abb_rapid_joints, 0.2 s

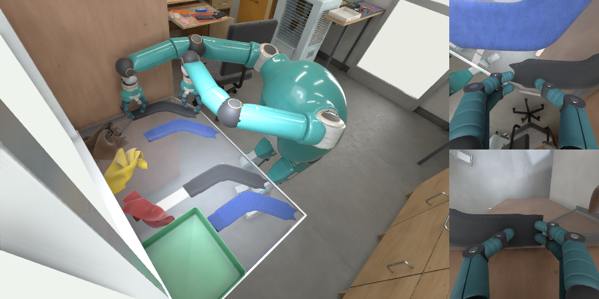R joints 120 44 -97 41 108 -84 1, 693 -232 859, 2 -6 -100, 93 36 0, 34, tips 0 -26 145, 12 25 147, -12 25 146. L joints 125 10 -72 66 -85 92 46, 447 -187 893, -3 -3 -100, 80 -60 0, 34, tips 0 26 146, 12 -25 147, -12 -24 147. Torso joints 377. Base. Camera 635 580 1574, -29 -55 -78, -94 33 12
T_ROB_R: MoveAbsJ [120.2,43.6,-97.5,41.4,107.6,-83.5,0.8], vmax, fine, tool0;
T_ROB_R: g_MoveTo 33.6;
T_ROB_R: Set_thumb [0.0,-25.6,145.5];
T_ROB_R: Set_index [11.5,25.2,146.7];
T_ROB_R: Set_middle [-11.5,25.0,146.5];
T_ROB_L: MoveAbsJ [124.6,9.7,-71.8,65.7,-85.2,92.0,46.3], vmax, fine, tool0;
T_ROB_L: g_MoveTo 33.7;
T_ROB_L: Set_thumb [0.0,26.3,145.9];
T_ROB_L: Set_index [11.5,-24.5,146.8];
T_ROB_L: Set_middle [-11.5,-24.5,146.8];
Set_torso [376.9];
Set_base [0.0,0.0,0.0];

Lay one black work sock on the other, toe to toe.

T_ROB_R: MoveAbsJ [120.1,43.5,-97.5,41.3,107.6,-83.5,0.8], vmax, fine, tool0;
T_ROB_R: g_MoveTo 34.0;
T_ROB_R: Set_thumb [0.0,-25.9,145.5];
T_ROB_R: Set_index [11.5,25.3,146.5];
T_ROB_R: Set_middle [-11.5,25.3,146.5];
T_ROB_L: MoveAbsJ [124.4,8.4,-72.2,63.8,-85.6,91.5,45.6], vmax, fine, tool0;
T_ROB_L: g_MoveTo 33.9;
T_ROB_L: Set_thumb [0.0,25.7,146.0];
T_ROB_L: Set_index [11.5,-24.5,147.0];
T_ROB_L: Set_middle [-11.5,-24.5,147.0];
Set_base [-0.1,-0.2,0.0];
